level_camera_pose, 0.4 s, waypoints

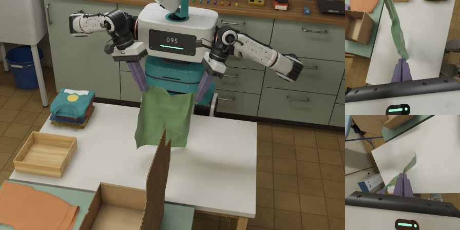R -72 876 1356, 37 92 -13, -73 38 56, 2. L 130 950 1407, -35 91 -21, -20 14 97, 2. Base. Camera 1184, 2 59 81, 100 -3 0
R482719589537592487427538556002 L532738602465591479480514597002 B500500500

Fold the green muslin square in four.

R480720587540591488441535573000 L532732600475594478479517596002
